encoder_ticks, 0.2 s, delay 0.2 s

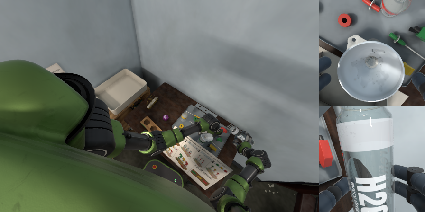R joints 27 5 77 30 -70 -29, 616 -350 190, 90 14 -40, 43 -33 84, 49, tips 0 -33 145, 12 32 146, -12 32 146. L joints -38 18 73 24 -60 136, 500 -144 192, 3 4 -100, 26 -96 -3, 104, tips 0 61 145, 12 -60 147, -12 -60 146. Torso joints 803. Base. Camera 93 32 1043, 45 26 -86, 50 -87 0
2352,2106,2926,2393,1255,1722,49,0,-33,145,12,32,146,-12,32,146,1620,2256,2875,2323,1366,3592,104,0,61,145,12,-60,147,-12,-60,146,803,0,0,2048

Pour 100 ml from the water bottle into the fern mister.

2352,2080,2956,2415,1170,1576,34,0,-4,135,12,11,140,-12,9,140,1678,2254,2950,2359,1269,3646,104,0,61,145,12,-60,147,-12,-60,146,803,0,0,2048
